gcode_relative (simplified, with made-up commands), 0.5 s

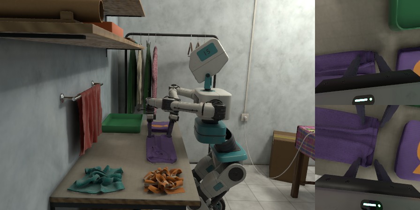R 318 -138 738, 20 9 -97, 6 -99 -8, 54. L 462 -128 738, -2 6 -100, 4 -100 -6, 56. Base. Camera 407 1674 1349, 0 -98 -20, -100 -1 3

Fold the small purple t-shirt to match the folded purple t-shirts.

T1 G91 G1 X0.8 Y-0.5 Z-3.4
T2 G91 G1 X0.0 Y0.1 Z-6.4
